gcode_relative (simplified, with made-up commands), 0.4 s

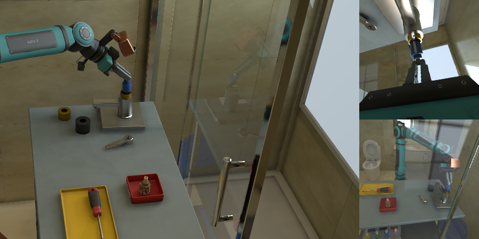R 602 420 1032, 73 13 -67, -17 99 0, 9. Base. Camera 644 -1308 2104, 7 81 -58, 99 -2 11

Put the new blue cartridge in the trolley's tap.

G91 G1 X-0.7 Y0.6 Z-3.4 A0.0 B0.0 C0.0 S0.1
